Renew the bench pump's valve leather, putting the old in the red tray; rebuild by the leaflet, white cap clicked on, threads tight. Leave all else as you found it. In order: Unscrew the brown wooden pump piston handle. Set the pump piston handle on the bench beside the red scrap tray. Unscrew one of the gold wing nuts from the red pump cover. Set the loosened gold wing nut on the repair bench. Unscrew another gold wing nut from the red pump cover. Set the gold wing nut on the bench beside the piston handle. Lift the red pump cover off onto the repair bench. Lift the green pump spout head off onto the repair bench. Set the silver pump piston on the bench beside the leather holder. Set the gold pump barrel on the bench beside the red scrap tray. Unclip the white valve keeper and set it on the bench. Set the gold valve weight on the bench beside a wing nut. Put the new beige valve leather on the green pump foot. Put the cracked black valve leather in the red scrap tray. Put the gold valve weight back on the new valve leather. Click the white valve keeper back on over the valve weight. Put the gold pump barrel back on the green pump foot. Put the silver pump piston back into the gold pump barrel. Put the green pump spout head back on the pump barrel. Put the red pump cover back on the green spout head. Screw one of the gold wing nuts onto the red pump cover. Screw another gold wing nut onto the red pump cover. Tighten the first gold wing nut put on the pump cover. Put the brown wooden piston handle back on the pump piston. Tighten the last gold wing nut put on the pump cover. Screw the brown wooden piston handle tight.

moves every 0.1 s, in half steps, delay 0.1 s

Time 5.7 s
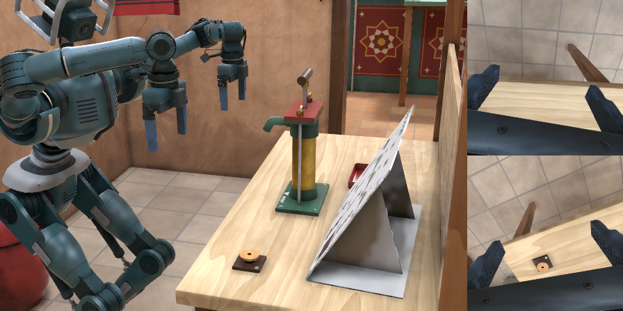C521 R460611560500600500545500590110e386568554 L495626681499600500545500589110e474583752

hold
R500496500 L500496500
R500488500e500488500 L500488500e500488500
R500474500e500474500 L500476500e500474500
R500462500e500462500 L500462500e500462500
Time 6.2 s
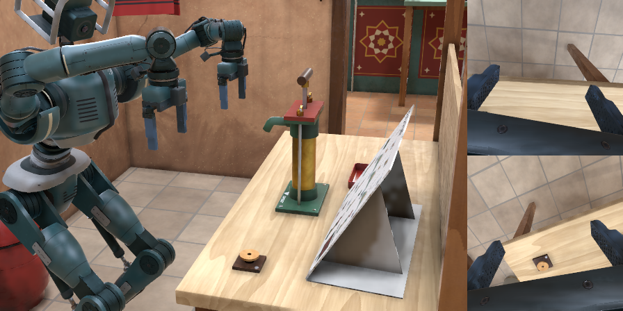C521 R460608560500600500545500590110e386566554 L495624681499600500545500589110e474581752

R500454500e500456502 L500452500e500456500
R500448500e502454502 L500446500e500454498
R500450500e502456500 L500452500e500456500
R500452500e500456500 L500454500e500456500
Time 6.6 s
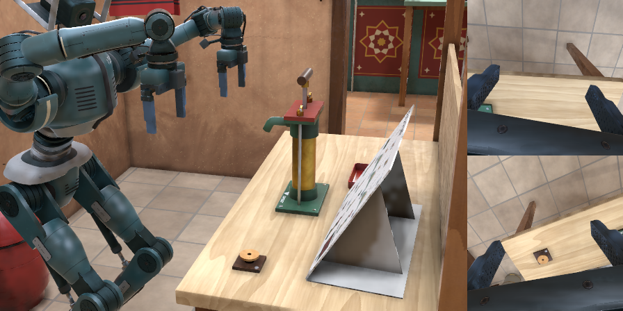C521 R460598560500600500545500590110e386557554 L495613681499600500545500589110e474571752

R500456500e500456500 L500456500e500456500
R500456500e500454500 L500454500e500454500
R500456500e500454500 L500456500e500454500
R500458500e500454500 L500458500e500454500
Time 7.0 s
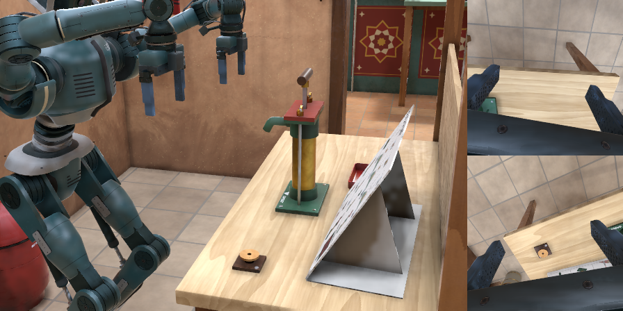C521 R460589560500600500545500590110e386547554 L495604681499600500545500589110e474562752

R500458500e500456500 L500458500e500456500
R500454500e500456500 L500454500e500456500
R500456500e500458500 L500456500e500458500
R500458500e500458500 L500458500e500458500
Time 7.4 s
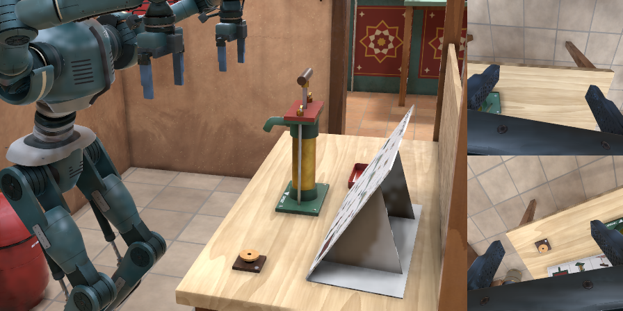C521 R460580560500600500545500590110e386540554 L495596681499600500545500589110e474555752

R500460500e500458500 L500460500e500458500
R500460500e500458500 L500460500e500458500
R500460500e500458500 L500460500e500458500
R500466500e498460498 L500466500e500460500
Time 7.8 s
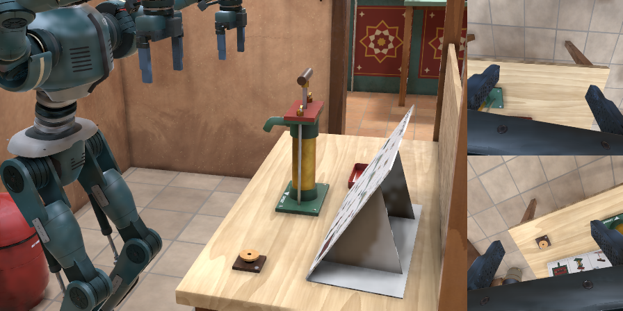C521 R460572560500600500545500590110e386532554 L495587681499600500545500589110e474546752

R500478500e499470496 L500478500e502470502
hold
hold
hold
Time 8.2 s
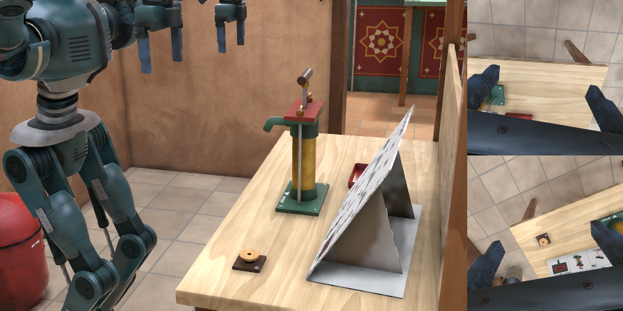C521 R460568560500600500545500590110e386525554 L495583681499600500545500589110e474540752

hold
hold
B501500500
B508498503
B519496508
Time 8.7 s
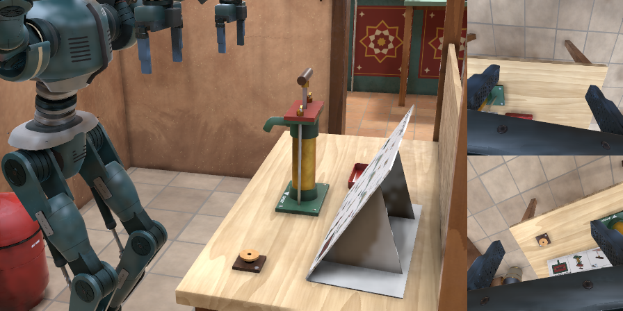C521 R460568560500600500545500590110e386526554 L495583681499600500545500589110e474540752

B533493513
B545490517
B554488521
B561487524
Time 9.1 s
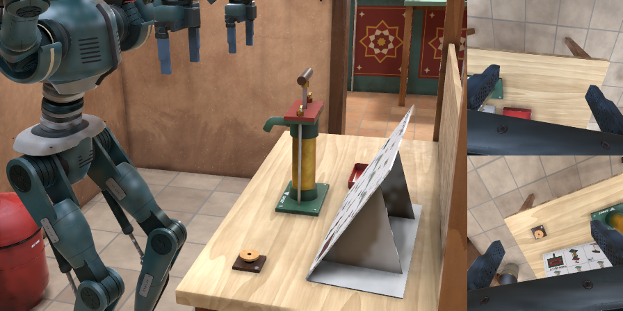C521 R473568556500600500542500591110e400526547 L504583678499600500542500591110e481540748

B565487525
B564487525
B560487524
B556488522
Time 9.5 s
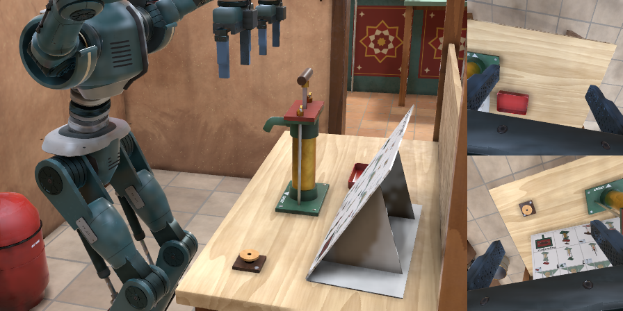C521 R503569547500600500535500594110e430526533 L525583671499600500536500593110e496540739

B547490518
B537492514
B524495510
B511498505
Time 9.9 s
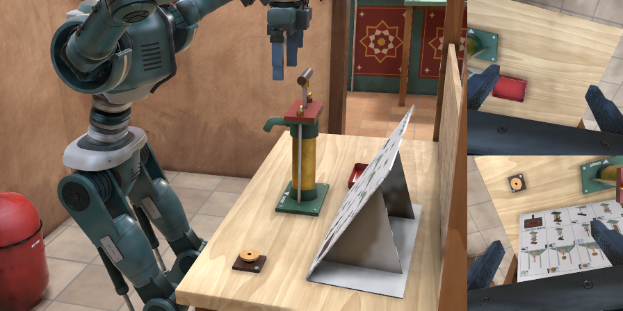C521 R528569541500600500529500596110e457526522 L543584666499600500530500595110e510540732

hold
hold
hold
hold
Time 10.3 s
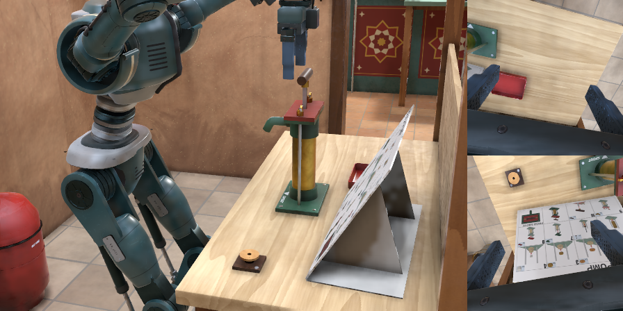C521 R529568541500600500529500596110e457526522 L543583666499600500530500596110e510540732

hold
hold
hold
R500500502
R501502506504500499500
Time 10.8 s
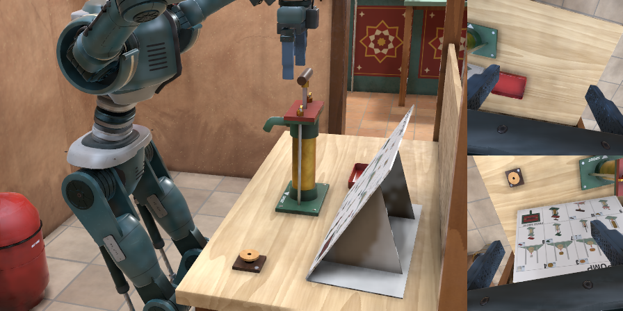C521 R529568541500600500529500596110e457526522 L543583666499600500530500596110e510540732

R501504514508502500500
R501508525513504498500
R502510535518504499500e496502497
R500510541523504498500e495502495
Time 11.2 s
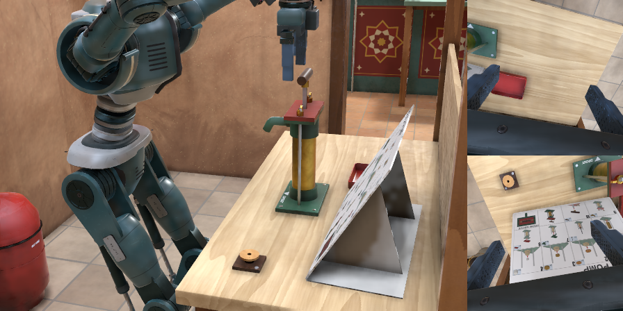C521 R529569544501600505530495595110e457526522 L543583666499600500530500596110e510540732

R499508549527508499500e495504493
R499506559533510500500e496510491
R500504567538512501500e496510491
R498498573542514502500e494512489
